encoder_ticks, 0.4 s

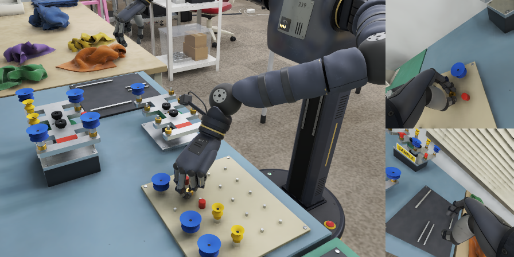R joints 114 74 -112 112 -108 61 -136, 537 -348 182, 0 0 -100, 100 0 0, 37, tips 15 21 124, 24 72 125, 6 73 125, -10 40 66, -21 39 59. L joints 89 43 -112 89 50 -58 86, 641 264 18, 0 0 -100, -94 -34 0, 9, tips 15 -33 125, 25 -56 126, 6 -59 126, -10 -40 60, -21 -39 55. Torso joints 650. Base. Camera 934 791 547, -42 -74 -52, -87 49 1
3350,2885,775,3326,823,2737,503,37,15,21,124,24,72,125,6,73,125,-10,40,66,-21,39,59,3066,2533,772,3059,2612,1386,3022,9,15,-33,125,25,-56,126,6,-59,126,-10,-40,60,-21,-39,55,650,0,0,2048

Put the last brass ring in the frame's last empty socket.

3352,2886,776,3326,825,2739,502,37,15,21,124,24,73,125,6,73,126,-10,40,66,-21,40,59,3116,2540,763,3140,2626,1340,3042,0,16,-44,122,22,-50,124,7,-54,123,-10,-41,58,-21,-40,52,648,0,0,2048
